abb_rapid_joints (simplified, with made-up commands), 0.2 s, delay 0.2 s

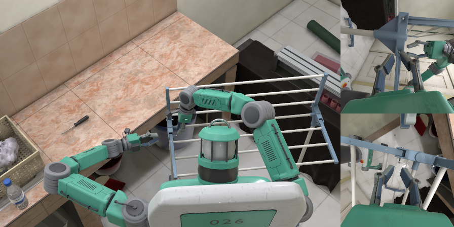R joints 120 -13 48 64 -23 -61 135, 515 116 189, -12 22 -97, 99 6 -11, 18. L joints 90 65 61 105 22 -36 156, 505 230 148, 29 -95 -11, 31 -2 95, 16. Torso joints 232. Base. Camera -669 139 1821, 62 1 -79, -3 -100 -4
T_ROB_R: MoveAbsJ [119.6,-13.0,47.7,64.0,-22.9,-61.2,134.6], v10, fine, tool0;
T_ROB_R: g_MoveTo 18.2;
T_ROB_L: MoveAbsJ [89.9,64.9,60.7,104.8,22.3,-36.5,156.4], v10, fine, tool0;
T_ROB_L: g_MoveTo 15.6;
Set_torso [231.8];
Set_base [0.0,0.0,0.0];

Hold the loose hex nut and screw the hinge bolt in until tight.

T_ROB_R: MoveAbsJ [117.6,-15.3,47.3,62.0,-22.9,-59.7,134.9], v50, fine, tool0;
T_ROB_L: MoveAbsJ [93.5,54.3,51.6,93.1,27.2,-56.2,168.1], v300, fine, tool0;
Set_base [0.0,-0.1,0.0];
